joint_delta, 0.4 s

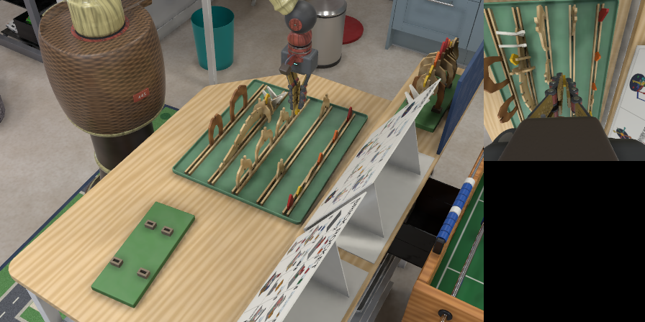R joints -22 34 29 74 0 42 -84, 647 255 148, 1 1 -100, 96 28 1, 5. Torso joints 294. Base. Camera 1472 -710 1171, -53 47 -71, 69 72 -3

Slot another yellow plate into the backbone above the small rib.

R479374556644502435520495 B500500500
